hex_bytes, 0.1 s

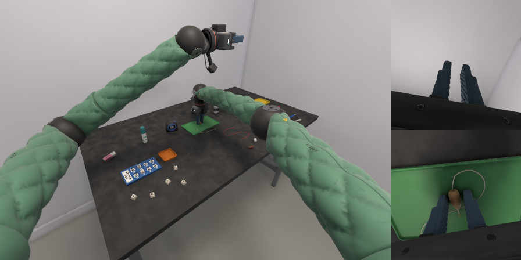R 29 550 903, 0 100 0, 69 0 72, 24. L 152 56 672, 80 0 60, -60 0 80, 16. Camera 1387, 0 56 83, 100 0 0

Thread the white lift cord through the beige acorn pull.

7F58047B2800800800C72800800800800800800DBC
